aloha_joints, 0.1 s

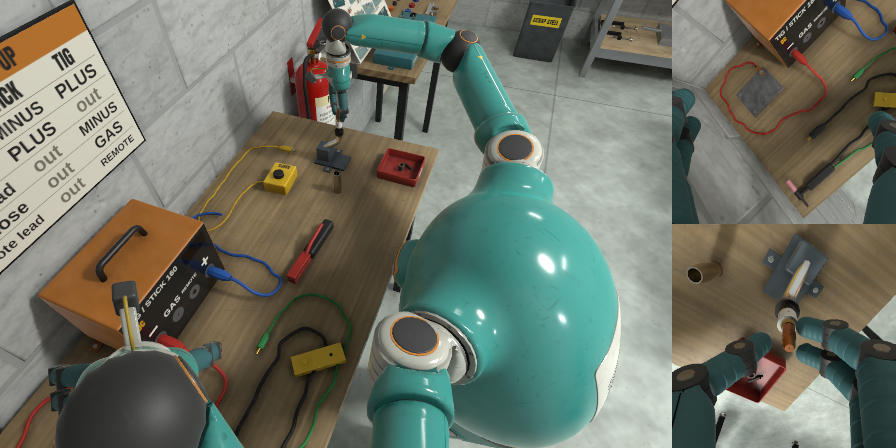R joints 108 77 -67 87 -79 102 -99, 535 -320 186, 0 -1 -100, 71 -70 0, 18, tips 0 -18 145, 12 17 146, -12 17 146. L joints 107 138 -38 108 -51 95 -115, 297 446 423, 60 -10 -80, -55 -77 -31, 126, tips 0 75 145, 12 -74 147, -12 -74 147. Torso joints 425. Base. Camera 31 453 840, 36 -52 -78, -84 -54 -3
[1.865, 2.413, -0.670, 1.886, -0.899, 1.657, -2.007, 1.00, 0.000, 0.075, 0.145, 0.012, -0.074, 0.147, -0.012, -0.074, 0.147, 1.882, 1.342, -1.170, 1.514, -1.374, 1.784, -1.728, 0.14, 0.000, -0.018, 0.145, 0.012, 0.017, 0.146, -0.012, 0.017, 0.146, 0.425, 0.000, 0.000, 0.000]

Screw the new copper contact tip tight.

[1.865, 2.413, -0.670, 1.886, -0.899, 1.658, -2.007, 1.00, 0.000, 0.075, 0.145, 0.012, -0.074, 0.147, -0.012, -0.074, 0.147, 1.853, 1.339, -1.130, 1.509, -1.395, 1.797, -2.253, 0.15, 0.000, -0.018, 0.145, 0.012, 0.018, 0.146, -0.012, 0.017, 0.146, 0.424, 0.000, 0.000, 0.000]
